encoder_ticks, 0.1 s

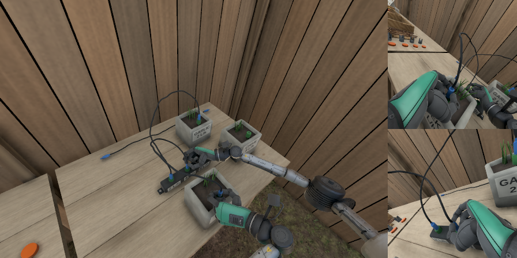R joints 78 34 -66 61 -58 32 -164, 726 -77 82, 1 91 -41, 100 -1 1, 0, tips 18 40 106, 18 57 108, 6 45 63, -10 43 56, -22 42 51. L joints 74 8 -73 112 -6 -112 148, 537 -78 158, 76 -44 -47, -50 -86 0, 0, tips 22 -39 103, 18 -58 108, 7 -46 62, -10 -43 55, -22 -42 50. Torso joints 183. Base. Camera 393 186 722, 54 -47 -70, -62 -78 5
2933,2439,1300,2747,1389,2412,181,0,18,40,106,18,57,108,6,45,63,-10,43,56,-22,42,51,2895,2139,1221,3320,1984,777,3727,0,22,-39,103,18,-58,108,7,-46,62,-10,-43,55,-22,-42,50,183,0,0,2048

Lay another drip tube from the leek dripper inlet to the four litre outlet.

2932,2440,1300,2746,1389,2414,180,0,20,56,95,22,41,98,6,45,63,-11,43,56,-22,42,50,2894,2138,1223,3320,1984,778,3727,0,22,-39,103,18,-59,108,7,-46,62,-10,-43,55,-22,-42,50,183,0,0,2048
